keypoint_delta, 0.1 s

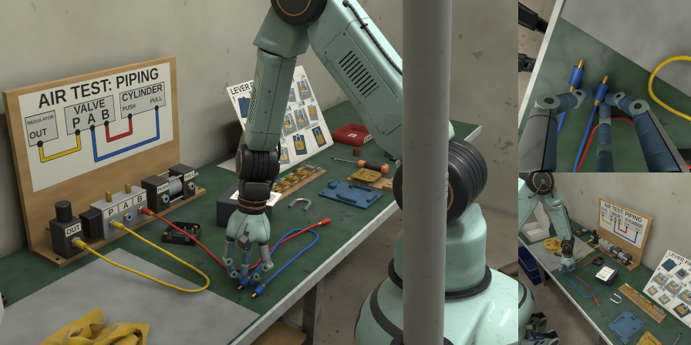R -22 661 975, -10 99 -13, -80 0 60, 14, tips 0 -29 146, 8 4 148, -5 4 146. Base. Camera 676, 1 40 92, 100 -2 0

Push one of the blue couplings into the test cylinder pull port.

R495502499495500503506500495t500504501i496498499m502498501 B500500500
